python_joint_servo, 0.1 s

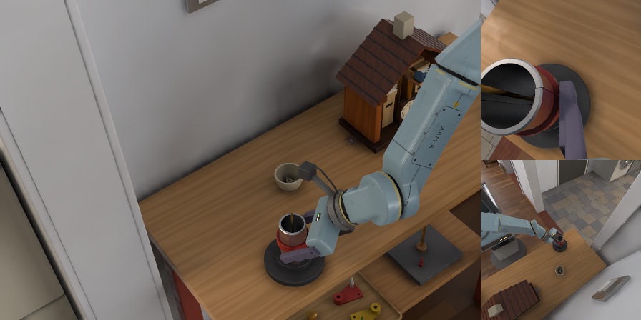R joints -18 51 42 113 53 -49 140, 502 440 81, 63 47 -62, 61 -79 1, 72. Torso joints 474. Camera -135 897 1080, 60 -34 -72, -56 -82 -9
arm.servo_j([-0.307, 0.894, 0.731, 1.965, 0.928, -0.861, 2.437])
arm.gripper.move(0.072)
torso.move(0.474)

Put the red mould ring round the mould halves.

arm.servo_j([-0.299, 0.892, 0.732, 1.968, 0.922, -0.856, 2.437])
